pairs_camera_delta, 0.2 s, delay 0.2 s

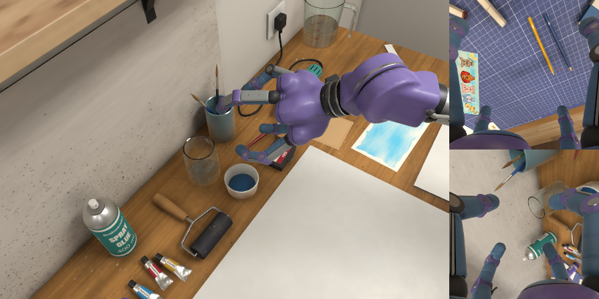R 44 -62 724, -71 11 69, -11 96 -26, 106, tips 0 -63 179, 62 0 179, 0 62 179, -63 0 179. L -255 545 386, 8 61 79, 37 -75 54, 195, tips 0 110 179, 110 0 179, 0 -110 179, -110 0 179. Camera 1508, -8 -60 -79

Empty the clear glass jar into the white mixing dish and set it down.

R: position x=-45 y=+27 z=+20 rotation rx=+1.0 ry=+10.9 rz=-14.1 grip=+1 thumb thumb_x=+0 thumb_y=+0 thumb_z=+0 index index_x=+0 index_y=+0 index_z=+0 middle middle_x=+0 middle_y=+0 middle_z=+0 ring ring_x=+0 ring_y=+0 ring_z=+0 | L: position x=+0 y=+0 z=+0 rotation rx=+0.1 ry=+0.0 rz=+0.0
